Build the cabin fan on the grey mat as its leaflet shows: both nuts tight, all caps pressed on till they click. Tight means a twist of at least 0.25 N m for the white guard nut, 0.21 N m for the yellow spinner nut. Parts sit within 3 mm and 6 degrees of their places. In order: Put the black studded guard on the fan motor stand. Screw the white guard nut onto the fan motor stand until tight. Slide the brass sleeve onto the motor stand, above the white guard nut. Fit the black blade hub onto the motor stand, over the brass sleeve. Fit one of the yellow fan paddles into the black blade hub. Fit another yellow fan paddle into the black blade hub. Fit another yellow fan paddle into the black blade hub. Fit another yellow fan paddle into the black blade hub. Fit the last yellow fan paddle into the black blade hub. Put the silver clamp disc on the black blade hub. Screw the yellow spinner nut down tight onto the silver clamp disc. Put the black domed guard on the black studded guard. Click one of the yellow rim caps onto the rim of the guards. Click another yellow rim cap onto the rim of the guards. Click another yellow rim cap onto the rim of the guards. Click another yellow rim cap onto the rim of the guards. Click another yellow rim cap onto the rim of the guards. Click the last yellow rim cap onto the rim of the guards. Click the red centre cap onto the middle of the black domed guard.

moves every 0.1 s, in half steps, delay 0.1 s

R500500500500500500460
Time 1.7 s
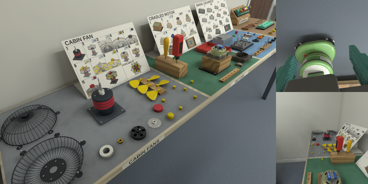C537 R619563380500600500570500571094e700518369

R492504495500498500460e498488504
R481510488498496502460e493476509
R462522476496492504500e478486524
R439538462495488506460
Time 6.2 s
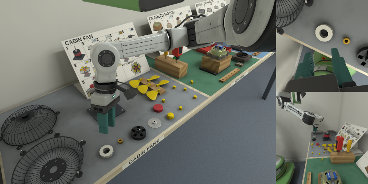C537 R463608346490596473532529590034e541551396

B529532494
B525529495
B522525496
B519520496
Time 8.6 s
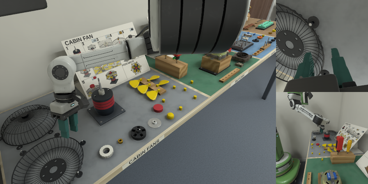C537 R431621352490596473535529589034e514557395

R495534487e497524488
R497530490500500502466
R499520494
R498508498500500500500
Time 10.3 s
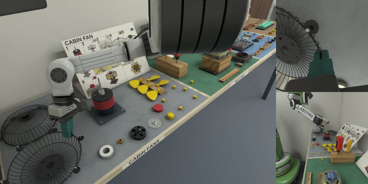C537 R430620351490596474534528589002e513557395

hold
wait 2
R506488505
R515474509
R534456523498500502500
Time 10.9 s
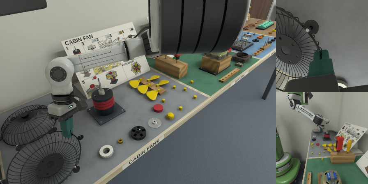C537 R431618351490596474534528589002e514555396

R551442535e565472512
R566432546498508500500e582470508
R572430551498518498500
R575428555498538500500
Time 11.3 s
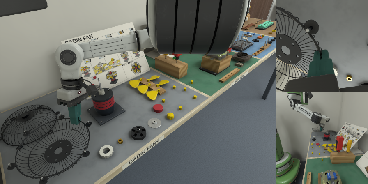C537 R442606359488596473538529588002e530549398

R575428555498556500500
R575428555498566500500
R575430557498566498500e605466470
R577432560500566498500e602470461
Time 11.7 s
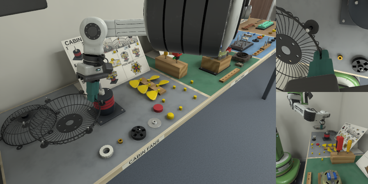C537 R457591371478596480569530566002e554541394

R577436558500566500500
R571446553500558500500
R562462546498548500500
R541484532498534500500
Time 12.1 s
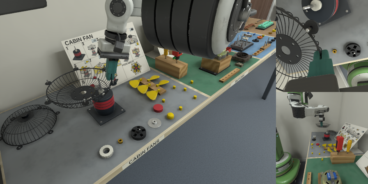C537 R473579382473596491591529529002e572535385

R522502518500522502500
R509508509500510502500
R504504502500504500500
R502500500
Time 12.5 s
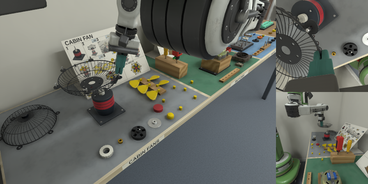C537 R477579386471596495594529516002e575535382

hold
R500500500500500502500
hold
hold
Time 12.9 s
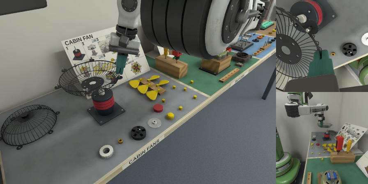C537 R478580386472596495595529515002e576535382

hold
hold
R498496500
hold
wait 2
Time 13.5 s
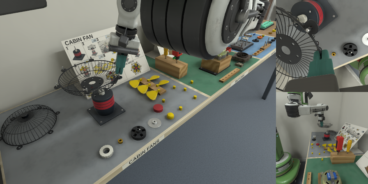C537 R477579386472596495595529515002e575535382

R503500514
R507500533
R511500553
R512502563
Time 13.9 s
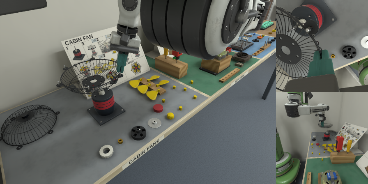C537 R478580393472596494594529515002e576535382

R509522551
R505544529
R501564510
R500570502e500546484
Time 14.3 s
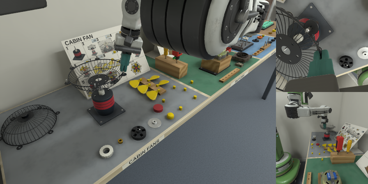C537 R480588400472596495595529515002e576539381

R500560500
R500542500
R500528500
R500524498
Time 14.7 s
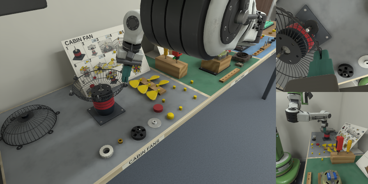C537 R480598400472596495594529515002e575545379

R500522498
R500520498
hold
R500504500
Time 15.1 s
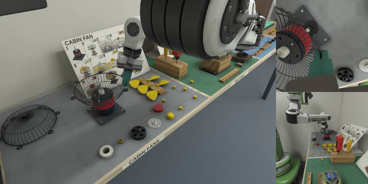C537 R480602400471596495594529515002e575547378

hold
hold
R500498498
R500500498500500500522
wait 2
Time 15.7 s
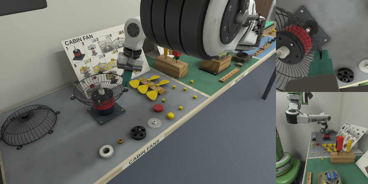C537 R480603400471596495594529515002e575547378

hold
hold
R500498500
hold
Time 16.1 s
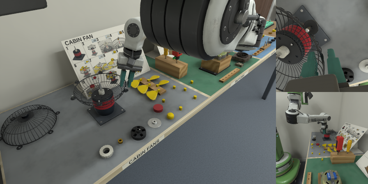C537 R480603400471596495594529515024e575547378

hold
R502492500
R506478501
R508462501
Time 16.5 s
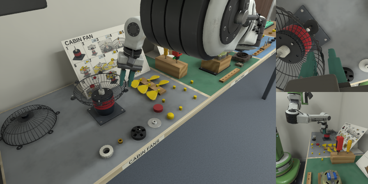C537 R480601400471596495594529515024e576546378

R508446497500500498500
R496446480501500494538e494470518
R472460453501500490500e473474534
R453478425503500486500e447480549
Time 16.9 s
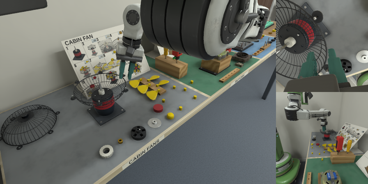C537 R479591395475597495595526515024e574540381

R445490406504500484500e424482559
R446498392502500482500e410492562
R452504387502500482500e392500558
R461510384504500482500
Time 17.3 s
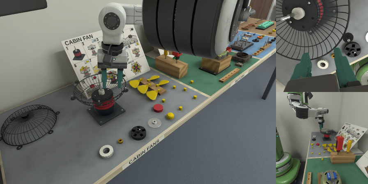C537 R468590374487599498598513516051e556538394

R469514381502500482500
R477528383502500484500
R484548390501500488500
R491572409501500492500e412564492
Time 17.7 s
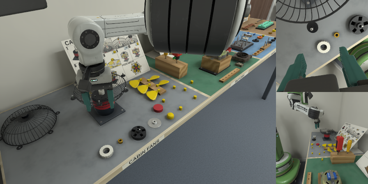C537 R463596350498600500599502516062e529543400

R494594433e454572480
R498602460e486564475
R500596482e506548478
R501576494e512532483
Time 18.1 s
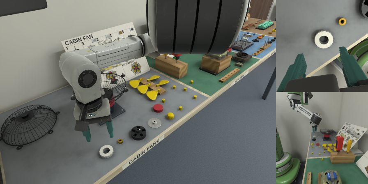C537 R462616340500600500599500516062e523556396

R500554498
R500530500
R500512500
R500502500
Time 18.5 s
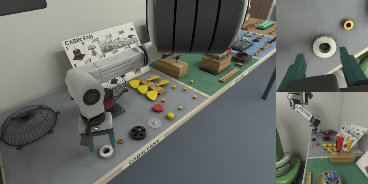C537 R462624340500600500599500516062e525558394

hold
hold
R506512503
R510528505
R508534505
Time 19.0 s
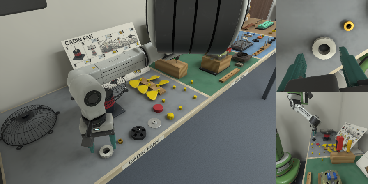C537 R463627340500600500599500516062e526559394

R502530502500500500476
R500520502
R500508500
hold
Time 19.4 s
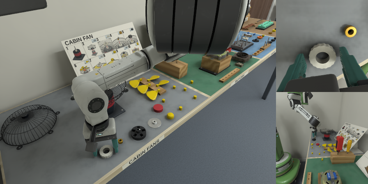C537 R463632341500600500599500516060e527560393

hold
hold
hold
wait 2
R500486500e504502498
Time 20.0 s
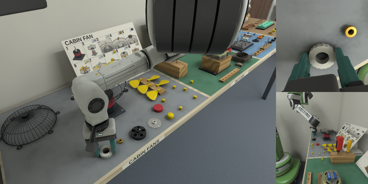C537 R463632341500600500599500516047e527560393

R500468500
R502438500500494500500
R500412502500486500500e486456525
R499394508500478500500e483442529
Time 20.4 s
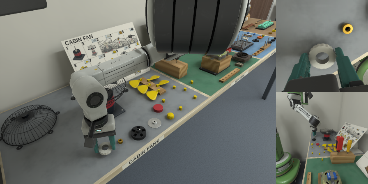C537 R463622341500600500598500519047e526555396

R496386518500470500500e485430531
R495384534500468500500e495416530
R493390550500466498500e508414525
R489408573500466498500
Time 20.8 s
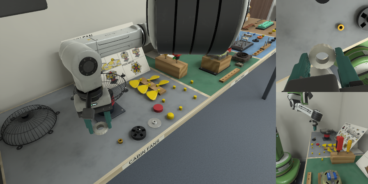C537 R463599346499600500592500539047e525539402

R485428593500468500500
R484448609500468500500
R483464615500468500500
R483472619500468500500e536470497
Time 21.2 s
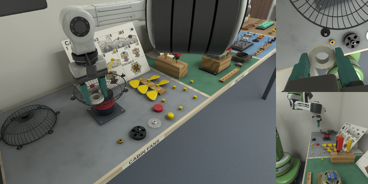C537 R460585366500600500580500560047e534525403

R483478619500468502500e526478496
R483488611502470502500e514488497
R487500595502472500500
R492512562502480500500
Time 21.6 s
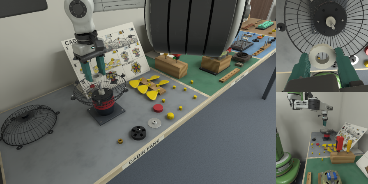C537 R456582390500600499565501576047e538522403

R495518532502488500500
R499516512
R500508504
R500502500500498500500
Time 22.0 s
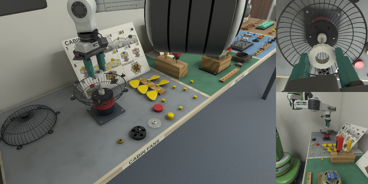C537 R455585396500600500559500581047e537523403

hold
R500498498500500500500
hold
R500498500
R500508500
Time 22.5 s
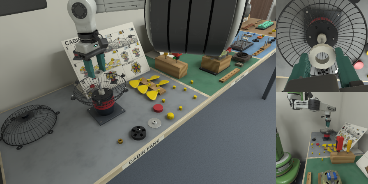C537 R455585396500600500559500581047e537523403

R500520500
R500540500
R500562498
R500572498
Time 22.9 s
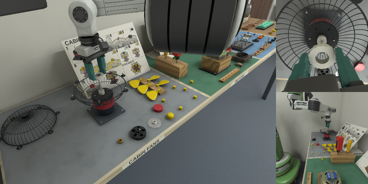C537 R455591396500600500559500581047e537528402

R500566500
R500548500
R500532498e498524496
R500518500500524500500e500520496
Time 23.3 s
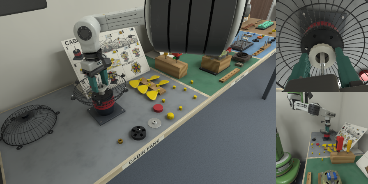C537 R455603396500600500559500581047e537534401

R500508500500566500500e503524494
R500500498500598500500e503526492
R500500498500610500500
R500500498500612500500
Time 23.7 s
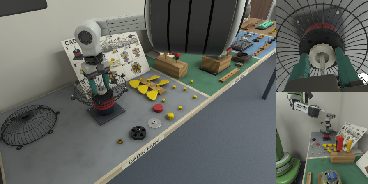C537 R455605396500600500591500542047e537539400

R500500498500612500500e501534490
R500500498500610500500
R500500498498610500500
R500500498498612500500
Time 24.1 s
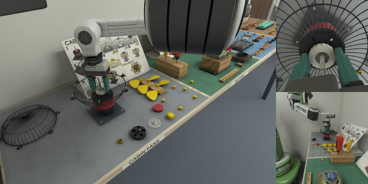C537 R455605396500600501593500464047e537545398

R500500498500612500500e499538486
R500500498500610500500
R500500498500610500500
R500500498500612500500
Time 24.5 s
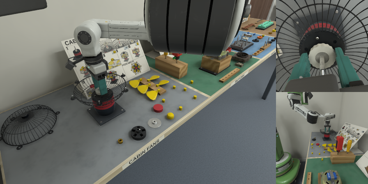C537 R455605396500600500539500408047e537552395

R500500498500612500500e501516494
R500500498500610502500
R500500498500610500500e502504498
R500500498500612500500e500502498
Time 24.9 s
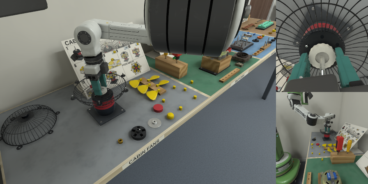C537 R455605396500600500461500408047e537555394

R500500498498612500500e500494502
R500500498498610500500
R500500498500610500500e500498502
R500500498500610500500e502500500
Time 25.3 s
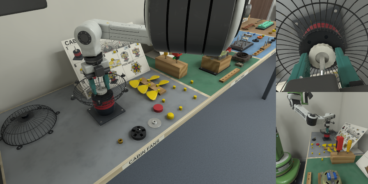C537 R455605396500600500406500465047e537555394

R500500498500612500500e502494502
R500500498498612500500e500502498
R500500498498610500500e500506498
R500500498500610500500e500504498
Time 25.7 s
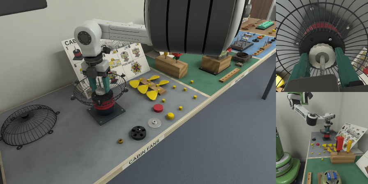C537 R455605396500600500410500543047e537555394

R500500498500612500500
R500500498500596500510
R500500498500568502509
R500500498500538502500
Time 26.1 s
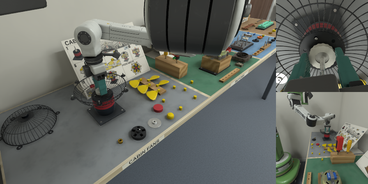C537 R455605396500600500461500592047e537559392

R500500498500516500500
hold
hold
hold
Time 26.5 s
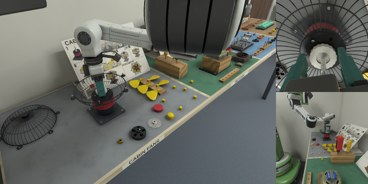C537 R455605396500600500472500596056e536559392

hold
hold
R500500500500454500500
R500500500500408500500
R500498500500388500500
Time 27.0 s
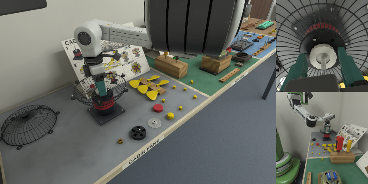C537 R455605396500600500443500582056e537556393

R500498500500386500500
R500500500500384500500
R500500500500386500500
R500498500498386500500e501470512
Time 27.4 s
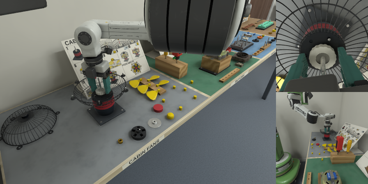C537 R455605396500600500401500513056e537547397

R500498500498386500500
R498498500500386502500
R498500500500386502500
R500500500500384500500
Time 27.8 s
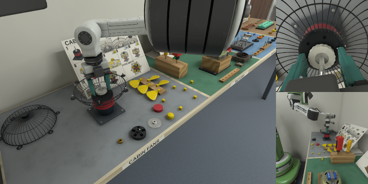C537 R455605396500600500423500436056e537541399

R502500500500384500500e497474508
R502498500500386500500
R500498500500386500500
R498498498500386500500
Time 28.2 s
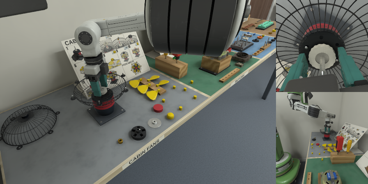C537 R455605396500600500496500400056e536535401

R500500498500386500500e500482504
R500500498500386500500
R500500500500386500500
R500498500500386500500
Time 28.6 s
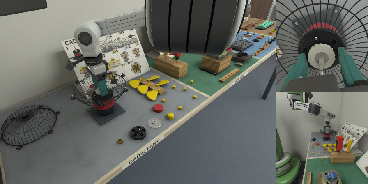C537 R455605396500600500571500429056e535530402

R502498500500386500500
R500498500498384500500e500488502
R500500500498384500500
R500500500500386500500
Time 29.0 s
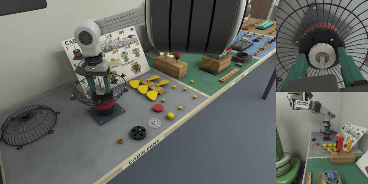C537 R455605396500600500600500505056e534526403

R502500500500386500500
R500498500500386500500
R500500500500390500487
R500500498500416500500
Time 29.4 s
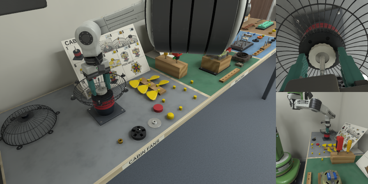C537 R455605396500600500565500576056e533522404

R500498500500446500500
R500498500500474500500
hold
hold
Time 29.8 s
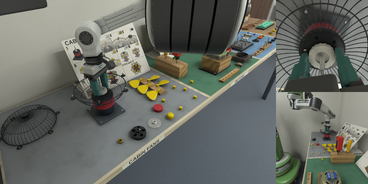C537 R455605396500600500544500590047e533521404

R500498498500500500494
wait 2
R498500498500546500500e504516498
R498500498500592500500
R498500498500614500500
R498500500500616502500
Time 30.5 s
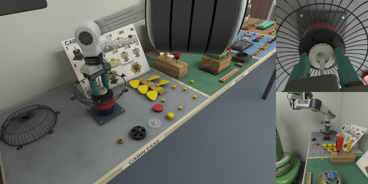C537 R455605396500600500576500565047e534524403

R500500500500616502500
R500500500500616500500
R500500500500616500500e506522497
R500500500500614500500
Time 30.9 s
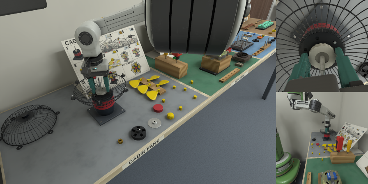C537 R455605396500600500599500487047e534527403

R500500500500614500500
R500500500500614500500
R500500500500616500500e507524495
R500500498500616500500
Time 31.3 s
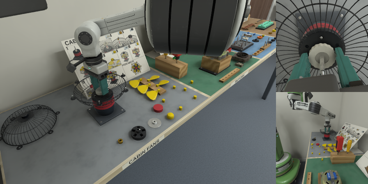C537 R455606396500600500557500418047e535531402

R500500498500614500500
R500500498500614500500e507528493
R502500498500614500500
R502500498500614500500
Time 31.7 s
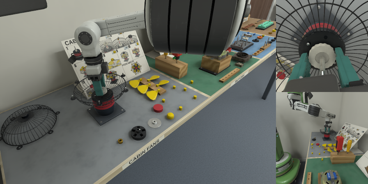C537 R455606396500600500478500402047e537537401

R502500498500614500500
R502500498500614500500e503534490
R500500498500614500500
R500500498498614500500
